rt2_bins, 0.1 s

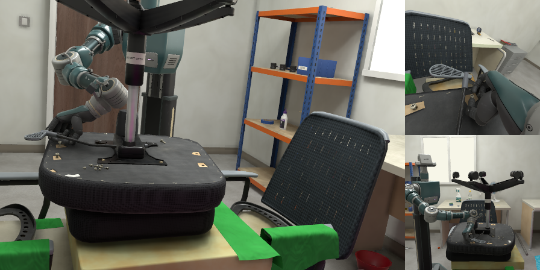R 606 66 820, 42 -2 -91, 12 -99 8, 4, tips 17 33 106, 19 61 108, 6 44 74, -10 41 66, -21 40 59. Camera 1526 888 1144, -91 -37 -21, -40 91 11

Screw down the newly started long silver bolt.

0 128 128 128 128 128 128 250 126 129 128 129 127 128 128 128 128 128 128 128 128 128 128
